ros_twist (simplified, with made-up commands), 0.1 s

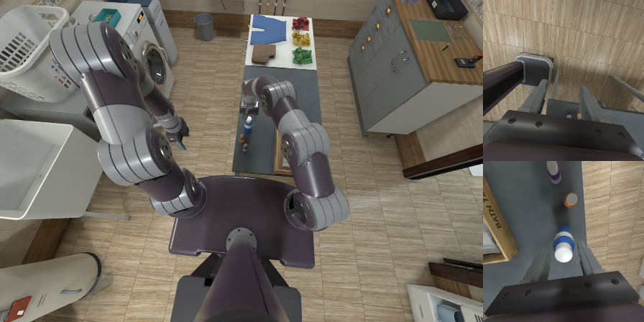R 546 17 953, -1 -1 -100, 0 100 -1, 53. L 326 303 1051, 0 0 -100, 100 -1 0, 60. Base. Camera -1 7 1712, 36 3 -93, 9 -100 0

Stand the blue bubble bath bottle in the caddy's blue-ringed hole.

right_twist: {linear: {x: 0.000, y: 0.000, z: 0.000}, angular: {x: 0.00, y: 0.00, z: 0.00}}
right_gripper: {position: 0.053}
left_twist: {linear: {x: 0.000, y: 0.000, z: 0.000}, angular: {x: 0.00, y: 0.00, z: 0.00}}
left_gripper: {position: 0.060}
cmd_vel: {linear: {x: 0.000, y: 0.000}, angular: {z: 0.00}}
